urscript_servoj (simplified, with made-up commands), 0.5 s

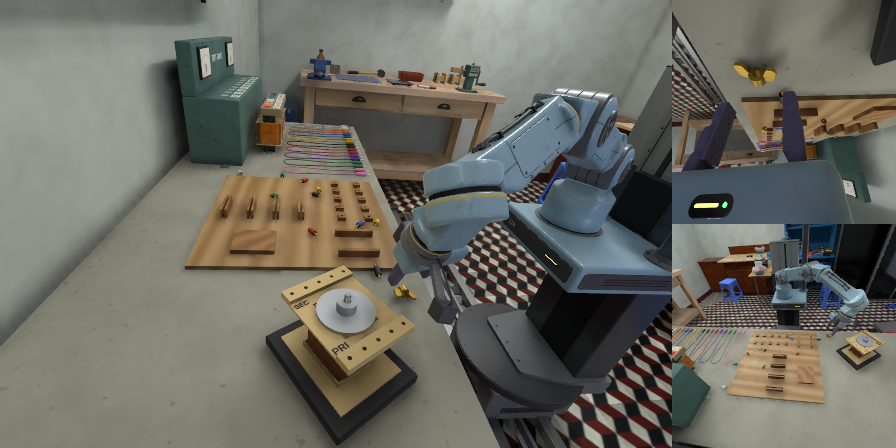R joints -36 66 3 40 -55 98 82, 654 353 53, 13 -36 -92, 94 34 0, 51. Torso joints 439. Base. Camera 811 740 377, -11 -85 -51, -99 7 9
servoj([-0.6205, 1.1470, 0.0579, 0.7024, -0.9548, 1.7130, 1.4398])
rq_move(75)
set_torso([0.439])
set_base([0.000, 0.000, 0.0000])

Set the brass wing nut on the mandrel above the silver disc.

servoj([-0.6482, 1.2625, -0.0209, 0.4922, -0.9965, 1.9285, 1.4262])
set_base([0.000, 0.000, 0.0001])
